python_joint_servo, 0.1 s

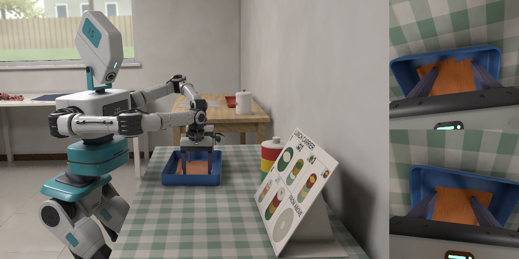R joints 93 6 -95 71 -83 85 -42, 500 23 19, -2 5 -100, -96 -29 1, 93. L joints 116 53 -122 110 -78 72 -22, 432 248 19, 1 -5 -100, 96 29 -1, 93. Torso joints 211. Base. Camera 1054 -1425 571, -35 91 -22, 93 36 -3
right.servo_j([1.629, 0.098, -1.654, 1.231, -1.448, 1.482, -0.737])
right.gripper.move(0.093)
left.servo_j([2.021, 0.918, -2.132, 1.926, -1.354, 1.257, -0.381])
left.gripper.move(0.093)
torso.move(0.211)
base.move(0.000, 0.000, 0.000)

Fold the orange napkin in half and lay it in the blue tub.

right.servo_j([1.629, 0.097, -1.653, 1.229, -1.445, 1.484, -0.739])
left.servo_j([2.020, 0.920, -2.133, 1.928, -1.355, 1.257, -0.382])
